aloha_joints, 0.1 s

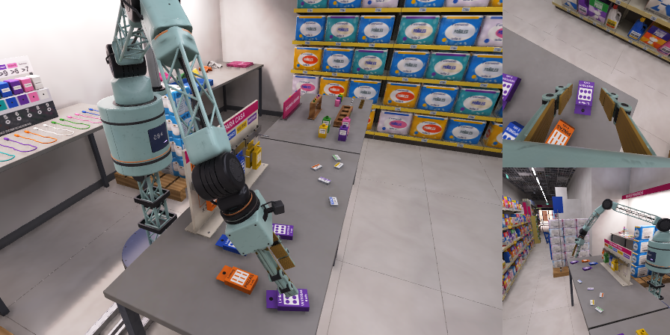R joints 35 65 76 48 32 -98, 941 -483 962, 44 17 -88, 38 -93 0, 74. Torso joints 340. Base. Camera 1068 -979 1574, -36 79 -50, 91 41 -1
[0.617, 1.138, 1.330, 0.841, 0.558, -1.705, 0.42, 0.340, 0.000, 0.000, 0.000]

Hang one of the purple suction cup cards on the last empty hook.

[0.617, 1.143, 1.330, 0.847, 0.552, -1.711, 0.42, 0.340, 0.000, 0.000, 0.000]
